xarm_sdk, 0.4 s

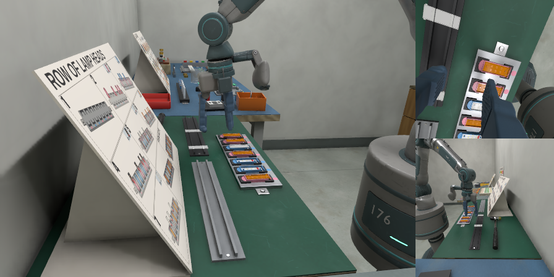R 413 -338 54, -15 5 -99, -95 27 16, 56. Base. Camera 783 357 310, -39 -85 -35, -91 40 2
arm.set_servo_cartesian([412.8, -337.6, 54.4, 171.0, 0.5, -105.7])
arm.set_gripper_position(533)
base.move(0.0, 0.0, 0.0)

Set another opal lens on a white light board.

arm.set_servo_cartesian([446.9, -425.5, 49.0, 169.2, 0.2, -105.7])
base.move(0.0, -0.2, 0.0)
